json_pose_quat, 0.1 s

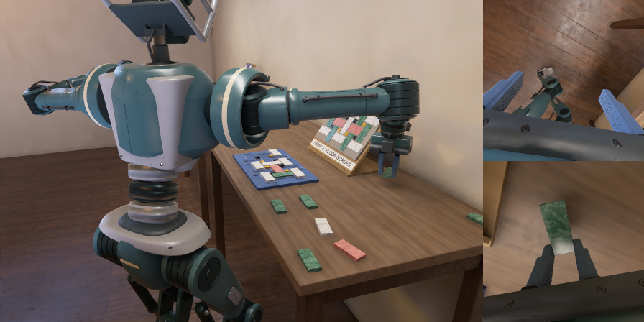R 468 -487 53, 0 -1 -100, -12 -99 1, 29. L 293 411 152, 0 0 -100, 86 -50 0, 110. Base. Camera -614 -585 485, 81 47 -36, 49 -87 -3
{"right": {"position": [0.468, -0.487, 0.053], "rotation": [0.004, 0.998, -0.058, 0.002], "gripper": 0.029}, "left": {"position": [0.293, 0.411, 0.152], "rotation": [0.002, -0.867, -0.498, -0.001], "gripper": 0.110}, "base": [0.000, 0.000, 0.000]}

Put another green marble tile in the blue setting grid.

{"right": {"position": [0.453, -0.470, 0.054], "rotation": [0.004, 1.000, 0.030, 0.000], "gripper": 0.001}, "left": {"position": [0.293, 0.411, 0.151]}}
